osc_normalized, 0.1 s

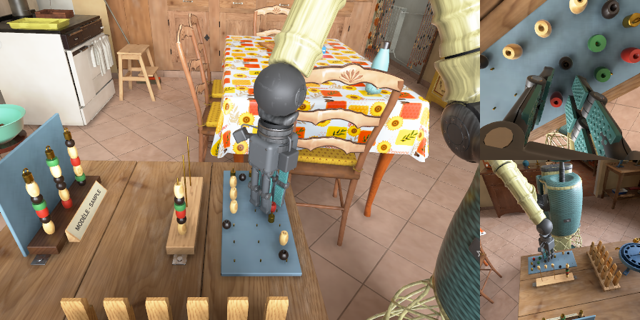R 496 -212 25, 0 0 -100, -80 -59 0, 28. Camera 613 266 427, -10 -84 -54, -100 9 4

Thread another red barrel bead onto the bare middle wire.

[0.000, 0.000, 0.000, 0.000, 0.000, 0.000, 0.75]
